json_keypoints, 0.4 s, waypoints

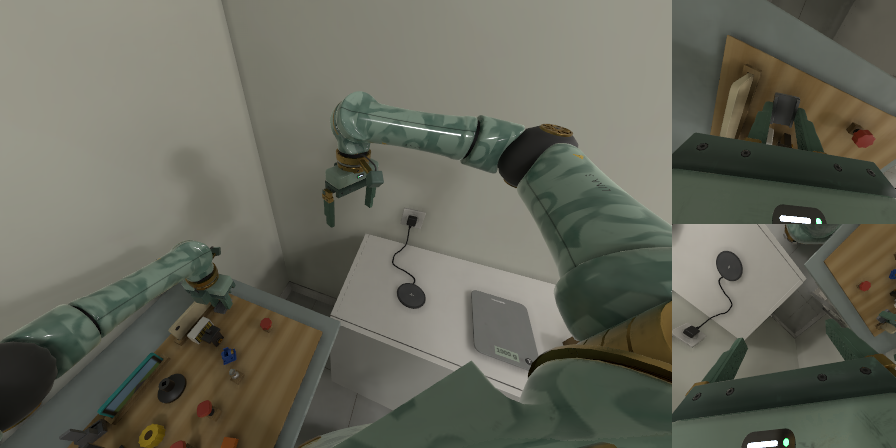R 475 -242 1189, 0 -1 -100, -23 97 0, 110. L 542 131 922, 1 0 -100, -57 -82 -1, 31. Base. Camera 104 -35 1527, 68 -31 -67, -41 -91 0
{"right": {"points": [475.9, -241.1, 1308.7, 490.1, -305.1, 1189.0, 460.6, -178.5, 1188.4]}, "left": {"points": [540.6, 130.7, 1041.6, 527.5, 109.6, 921.4, 556.7, 152.0, 921.8]}, "base": [0.0, 0.0, 0.000]}

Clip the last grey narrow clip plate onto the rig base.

{"right": {"points": [475.6, -240.8, 1308.6, 489.8, -304.9, 1189.0, 460.4, -178.3, 1188.3]}, "left": {"points": [495.0, 196.3, 1101.6, 482.8, 179.0, 981.7, 506.8, 213.1, 981.6]}, "base": [0.2, -0.2, 0.000]}
